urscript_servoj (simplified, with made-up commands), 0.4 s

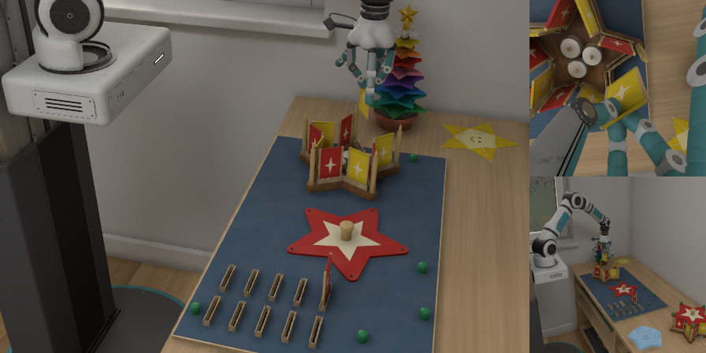R joints -30 40 87 0 53 3, 585 302 969, -1 0 -100, 89 45 0, 3, tips 0 -8 147, 102 -33 138, 6 8 148, -7 8 148, -101 -33 138. Torso joints 725. Base. Camera 691 -1012 1561, -21 81 -54, 97 25 0
servoj([-0.5196, 0.7044, 1.5156, 0.0036, 0.9240, 0.0512])
rq_move(250)
set_thumb([0.000, -0.008, 0.147])
set_index([0.102, -0.033, 0.138])
set_middle([0.006, 0.008, 0.148])
set_ring([-0.007, 0.008, 0.148])
set_little([-0.101, -0.033, 0.138])
set_torso([0.725])
set_base([0.000, 0.000, 0.0000])

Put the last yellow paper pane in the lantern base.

servoj([-0.5197, 0.7864, 1.5244, 0.0063, 0.8285, 0.0739])
rq_move(255)
set_thumb([0.000, -0.004, 0.145])
set_index([0.107, -0.034, 0.134])
set_middle([0.001, 0.002, 0.145])
set_ring([-0.003, 0.004, 0.145])
